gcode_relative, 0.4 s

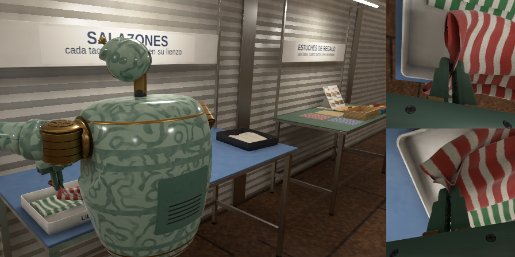R 386 -57 138, -1 10 -99, -1 99 10, 4. L 383 142 138, 1 -10 -99, 2 -99 10, 7. Base. Camera -763 540 643, 71 -67 -24, -68 -73 2

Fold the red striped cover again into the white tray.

T1 G91 G1 X1.0 Y4.7 Z-20.6 A0.0 B0.0 C0.0 S1.3
T2 G91 G1 X1.3 Y4.9 Z-20.4 A0.0 B0.0 C0.0 S4.3
M100 (base) 0.0 -0.3 0.0
